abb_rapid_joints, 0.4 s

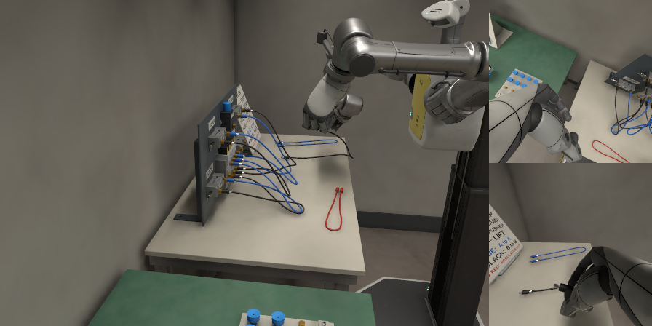R joints 78 60 -95 136 -123 115 29, 435 -314 173, 55 -12 -83, -23 -97 -1, 0, tips 18 40 122, 19 62 122, 7 49 68, -11 46 60. L joints 43 117 -44 87 -46 80 -133, 459 502 462, -12 -74 -67, -60 -48 64, 12, tips 16 -31 122, 18 -71 124, 7 -47 80, -11 -43 71. Torso joints 742. Base. Camera 471 1555 759, 16 -91 -37, -99 -17 0
T_ROB_R: MoveAbsJ [78.3,59.8,-95.5,135.8,-122.7,115.3,29.0], vmax, fine, tool0;
T_ROB_R: g_MoveTo 0.0;
T_ROB_R: Set_thumb [17.9,39.7,121.6];
T_ROB_R: Set_index [19.2,61.7,122.2];
T_ROB_R: Set_middle [6.8,48.5,67.6];
T_ROB_R: Set_ring [-10.8,46.5,59.9];
T_ROB_L: MoveAbsJ [42.7,116.7,-43.6,87.1,-46.1,80.2,-132.9], vmax, fine, tool0;
T_ROB_L: g_MoveTo 11.6;
T_ROB_L: Set_thumb [16.4,-30.8,122.2];
T_ROB_L: Set_index [17.7,-70.6,123.8];
T_ROB_L: Set_middle [6.6,-46.6,79.8];
T_ROB_L: Set_ring [-10.7,-43.4,71.2];
Set_torso [742.2];
Set_base [0.0,0.0,0.0];

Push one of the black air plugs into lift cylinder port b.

T_ROB_R: MoveAbsJ [89.9,51.1,-98.8,128.3,-91.9,113.7,54.6], vmax, fine, tool0;
T_ROB_R: Set_thumb [21.9,66.6,107.6];
T_ROB_R: Set_index [25.2,36.8,106.2];
T_ROB_R: Set_middle [6.8,49.3,67.2];
T_ROB_R: Set_ring [-10.8,46.4,60.0];
T_ROB_L: MoveAbsJ [42.8,116.8,-43.5,87.2,-46.0,80.3,-132.8], vmax, fine, tool0;
T_ROB_L: g_MoveTo 11.8;
T_ROB_L: Set_thumb [16.7,-30.8,122.3];
T_ROB_L: Set_index [17.5,-70.2,123.7];
T_ROB_L: Set_middle [6.2,-47.1,79.4];
T_ROB_L: Set_ring [-10.7,-43.4,71.3];
Set_torso [741.2];
Set_base [0.1,0.1,0.0];
